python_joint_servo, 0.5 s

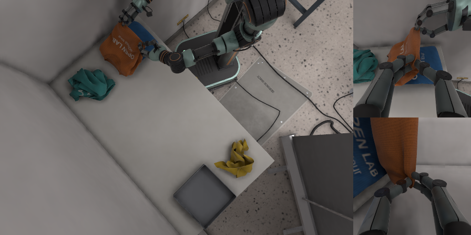R joints -20 -6 93 94 -24 -106, 493 -113 156, 90 39 -21, 19 10 98, 0, tips 0 -8 144, 12 6 147, -12 7 146. L joints -16 -7 102 53 -59 -1, 442 33 159, 49 -73 -47, -87 -45 -21, 0, tips 0 12 145, 12 -3 147, -12 -5 147. Torso joints 888. Base. Camera 447 533 1322, -4 -10 -99, -94 33 0
right.servo_j([-0.348, -0.099, 1.619, 1.633, -0.412, -1.854])
right.gripper.move(0.000)
right.move_thumb(0.000, -0.008, 0.144)
right.move_index(0.012, 0.006, 0.147)
right.move_middle(-0.012, 0.007, 0.146)
left.servo_j([-0.274, -0.118, 1.774, 0.924, -1.036, -0.012])
left.gripper.move(0.000)
left.move_thumb(0.000, 0.012, 0.145)
left.move_index(0.012, -0.003, 0.147)
left.move_middle(-0.012, -0.005, 0.147)
torso.move(0.888)
base.move(0.000, 0.000, 0.000)

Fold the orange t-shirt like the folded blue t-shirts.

right.servo_j([-0.353, -0.092, 1.622, 1.601, -0.407, -1.819])
right.move_thumb(0.000, 0.019, 0.128)
right.move_index(0.012, -0.019, 0.133)
right.move_middle(-0.012, -0.015, 0.134)
left.servo_j([-0.272, -0.120, 1.759, 0.925, -1.052, 0.018])
left.move_thumb(0.000, -0.017, 0.129)
left.move_index(0.012, 0.019, 0.134)
left.move_middle(-0.012, 0.019, 0.134)
